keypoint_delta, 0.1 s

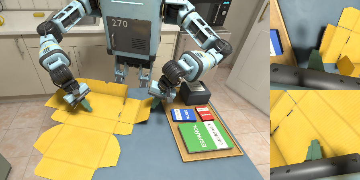R -205 594 557, 46 88 -11, -61 22 -76, 0. L 104 557 554, -28 96 6, -94 -28 18, 0. Base. Camera 612, 2 64 77, 100 -3 0

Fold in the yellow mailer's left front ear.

R503508501500501503500501503 L473483495489495501488496500 B500500500
